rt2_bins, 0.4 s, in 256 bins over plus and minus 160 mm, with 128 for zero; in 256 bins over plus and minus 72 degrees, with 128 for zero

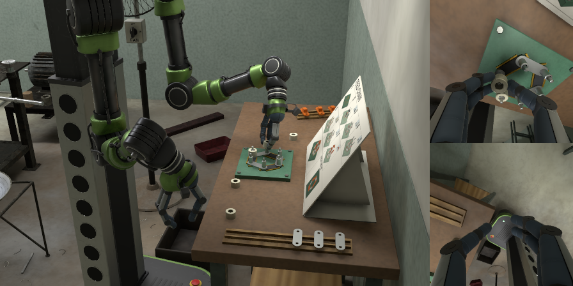R 360 -386 97, 0 0 -100, -77 -64 0, 33, tips 0 -26 145, 12 24 146, -12 24 146. L 430 147 60, -16 -10 -98, 50 -87 0, 19, tips 0 17 145, 12 -19 146, -12 -19 146. Base. Camera 825 -1350 820, -32 84 -44, 94 35 -3

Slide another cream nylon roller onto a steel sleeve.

0 128 128 128 128 128 128 190 128 128 128 128 128 128 128 128 128 127 128 122 134 117 128 247 128 128 128 128 128 128 128 128 128 128 128 128
